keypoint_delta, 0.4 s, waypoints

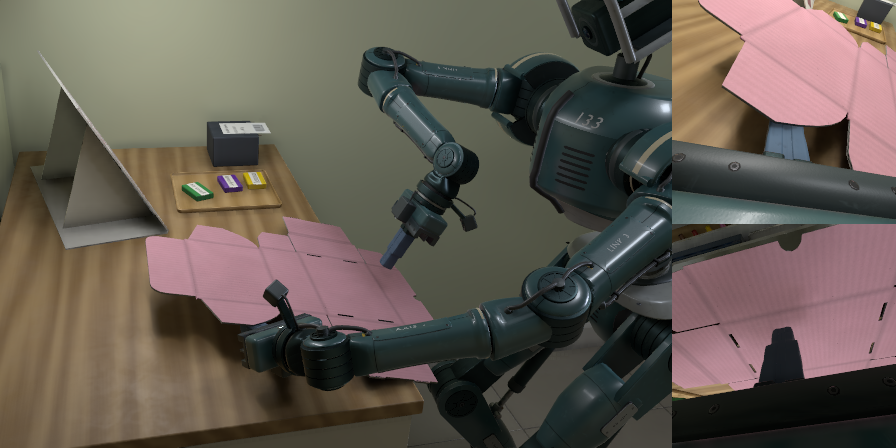R 138 622 1143, -48 87 -13, 27 0 -96, 0. L -84 630 917, -55 34 77, 81 0 58, 0. Base. Camera 1464, 3 44 90, 100 -7 0

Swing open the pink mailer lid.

R463542487431438482431438482 L500500500 B500500500
